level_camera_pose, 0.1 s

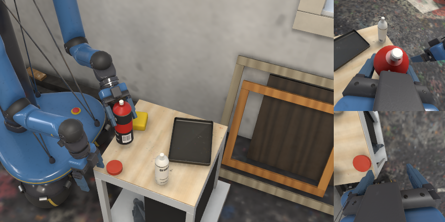R -239 1158 792, 19 98 -8, -38 0 -92, 94. L -136 1052 963, 38 62 -69, -87 0 -49, 70. Camera 1709, 1 72 69, 100 -1 0
R440789448519598492462500408094 L466763491538562431413500451070

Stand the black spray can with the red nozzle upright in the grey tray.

L466762491538562431413500451060
